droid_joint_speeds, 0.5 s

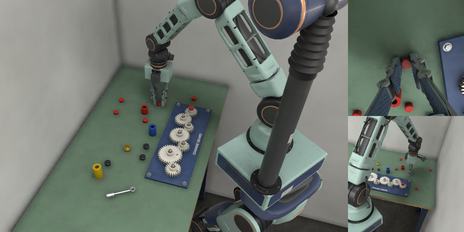R joints -22 36 -11 106 10 39 57, 497 111 23, 0 0 -100, -79 -61 0, 19. Torso joints 362. Camera -399 715 992, 57 -43 -70, -59 -81 2

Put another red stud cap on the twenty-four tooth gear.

[-0.02, -0.11, -0.02, 0.01, -0.03, 0.09, 0.01, 1.00, 0.000]
